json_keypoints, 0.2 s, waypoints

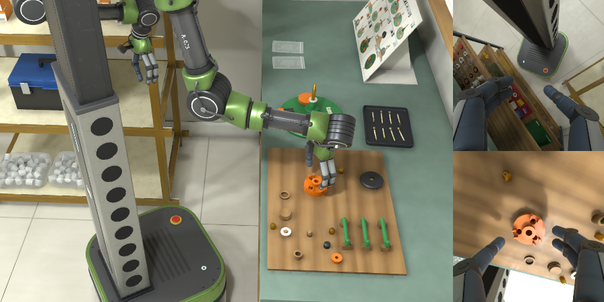R 402 -419 922, 0 0 -100, -10 -100 0, 76, tips 0 -47 145, 12 46 147, -12 46 147. L 116 189 961, -9 -39 -92, -24 90 -36, 49, tips 0 34 146, 12 -32 146, -12 -33 147. Base. Camera -351 -1330 2118, 33 64 -69, 89 -46 -1
{"right": {"points": [402.7, -419.7, 1042.4, 406.9, -371.3, 922.6, 397.8, -467.3, 922.2], "thumb": [0.0, -47.4, 145.3], "index": [11.5, 45.9, 146.7], "middle": [-11.5, 46.2, 146.5]}, "left": {"points": [127.2, 235.4, 1071.2, 107.6, 219.7, 948.9, 124.4, 157.3, 973.8], "thumb": [0.0, 33.7, 145.6], "index": [11.5, -32.4, 146.2], "middle": [-11.5, -32.9, 146.7]}, "base": [0.0, 0.0, 0.000]}

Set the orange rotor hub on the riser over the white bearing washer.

{"right": {"points": [402.6, -418.8, 1007.2, 407.2, -370.1, 887.4, 398.2, -466.6, 887.0], "thumb": [0.0, -47.7, 145.3], "index": [11.5, 46.2, 146.7], "middle": [-11.5, 46.4, 146.5]}, "left": {"points": [127.1, 235.7, 1071.1, 107.9, 219.7, 948.6, 124.3, 156.8, 974.2], "thumb": [0.0, 34.0, 145.6], "index": [11.5, -32.7, 146.2], "middle": [-11.5, -33.5, 146.7]}, "base": [-0.5, -0.4, 0.000]}
